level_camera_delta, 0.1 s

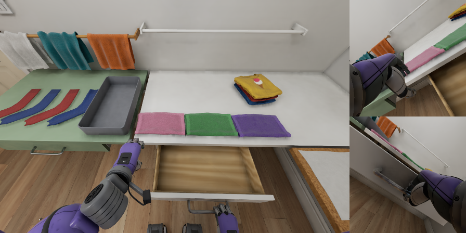R 172 651 17, 0 87 50, 0 -50 87, 0, tips 16 45 122, 21 54 126, 4 49 123, -13 52 121. L -133 478 188, 0 94 34, 1 34 -94, 47, tips 16 -15 125, 21 -78 125, 4 -77 125, -13 -78 122. Base. Head 0 52. Camera 1356, 0 78 62, 100 0 0

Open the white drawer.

R500499493500500500501t505531481i498477488m501494496r501495498 L500500500t500500500i500500500m500500500r500500500 B500500500 E500500
